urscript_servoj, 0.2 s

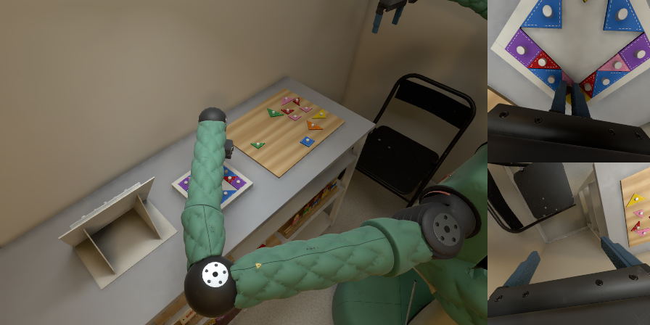R joints 120 55 -92 103 -68 108 -129, 698 -324 307, 0 0 -100, 0 100 0, 110. L joints 119 74 -116 112 98 -89 -10, 671 490 43, 0 0 -100, 72 69 0, 10. Torso joints 454. Camera 5 847 912, 54 -38 -75, -58 -81 -1
servoj([2.0922, 0.9661, -1.6014, 1.7925, -1.1875, 1.8848, -2.2588]) # right
rq_move(0) # right
servoj([2.0754, 1.2895, -2.0188, 1.9495, 1.7083, -1.5527, -0.1766]) # left
rq_move(231) # left
set_torso([0.454])

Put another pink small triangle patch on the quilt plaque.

servoj([2.0703, 1.2917, -2.0196, 1.9506, 1.7042, -1.5483, -0.1774]) # left
rq_move(235) # left
